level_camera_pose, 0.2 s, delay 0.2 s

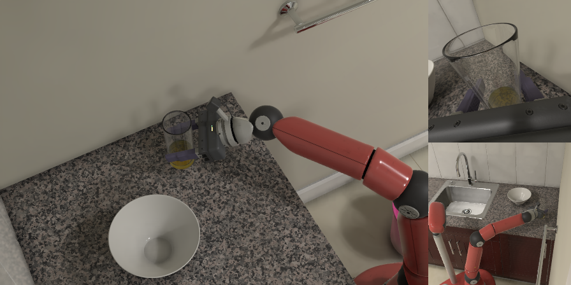R -141 1350 870, -95 32 -2, -2 0 100, 62. Camera 1417, -3 84 54, 100 3 0
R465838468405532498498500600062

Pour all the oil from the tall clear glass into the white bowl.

R463826460406534500496490599052
